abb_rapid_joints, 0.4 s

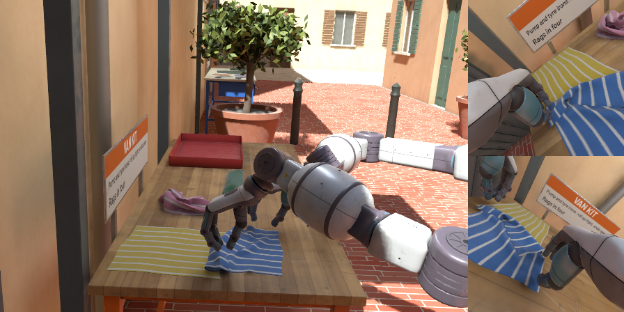R joints 121 49 -83 111 40 -71 69, 849 -158 899, 26 0 -97, 97 -1 26, 47, tips 21 25 153, 30 92 154, 6 93 154. L joints 122 29 -73 77 59 -73 39, 971 92 928, 1 1 -100, -99 14 -1, 9, tips 21 -43 153, 30 -72 154, 6 -73 154. Torso joints 270. Base. Camera 963 1219 1459, -1 -97 -26, -100 -1 4
T_ROB_R: MoveAbsJ [121.4,49.1,-82.8,111.4,40.4,-71.4,68.9], vmax, fine, tool0;
T_ROB_R: g_MoveTo 47.2;
T_ROB_R: Set_thumb [21.2,25.0,153.2];
T_ROB_R: Set_index [29.9,92.0,154.2];
T_ROB_R: Set_middle [5.9,93.2,154.1];
T_ROB_L: MoveAbsJ [122.1,29.5,-73.4,77.4,59.3,-73.4,38.8], vmax, fine, tool0;
T_ROB_L: g_MoveTo 9.2;
T_ROB_L: Set_thumb [21.2,-43.2,152.9];
T_ROB_L: Set_index [29.9,-72.5,154.4];
T_ROB_L: Set_middle [5.9,-73.1,154.2];
Set_torso [270.2];
Set_base [0.0,0.0,0.0];

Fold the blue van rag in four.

T_ROB_R: MoveAbsJ [123.5,48.0,-83.5,109.4,45.6,-73.0,67.3], vmax, fine, tool0;
T_ROB_R: g_MoveTo 44.0;
T_ROB_R: Set_thumb [21.2,24.8,152.5];
T_ROB_R: Set_index [29.9,90.5,154.2];
T_ROB_R: Set_middle [5.9,91.3,154.1];
T_ROB_L: MoveAbsJ [122.1,30.4,-73.3,79.8,58.9,-74.5,40.5], vmax, fine, tool0;
T_ROB_L: g_MoveTo 19.7;
T_ROB_L: Set_thumb [21.1,-36.8,153.2];
T_ROB_L: Set_index [29.9,-79.0,154.2];
T_ROB_L: Set_middle [5.9,-79.1,154.2];
Set_torso [268.6];
Set_base [0.0,-0.2,0.0];
